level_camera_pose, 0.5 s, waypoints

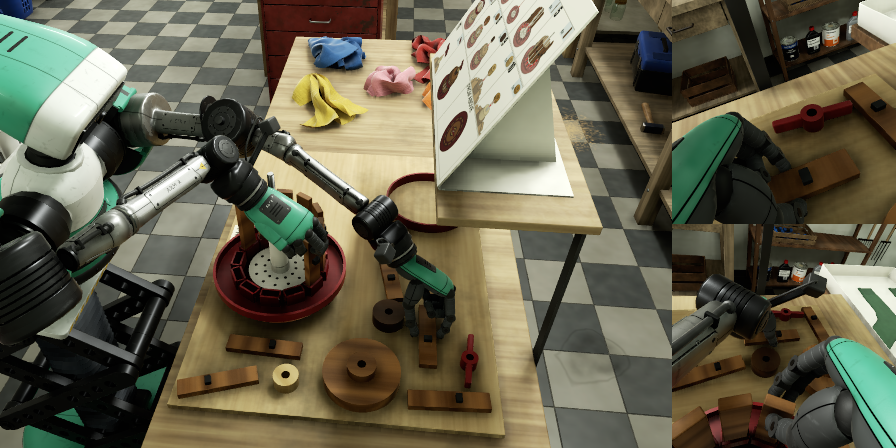R -49 661 709, 25 91 32, 77 1 -64, 12, tips 15 33 124, 24 59 126, 7 60 125, -10 43 56, -22 42 51. L 154 799 627, -4 92 -40, -100 0 10, 16, tips 16 -24 125, 15 -67 126, 7 -44 74, -10 -41 66, -21 -39 60. Base. Camera 826, -1 66 75, 100 1 0
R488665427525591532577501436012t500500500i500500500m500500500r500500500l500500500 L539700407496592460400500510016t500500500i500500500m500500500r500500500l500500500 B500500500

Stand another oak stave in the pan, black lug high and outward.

R489655425525591532577501436034t500489500i500513499m499512500r500497508l500498507 L539700407495592460401500511001t501476493i503524492m500500497r500500497l500500497
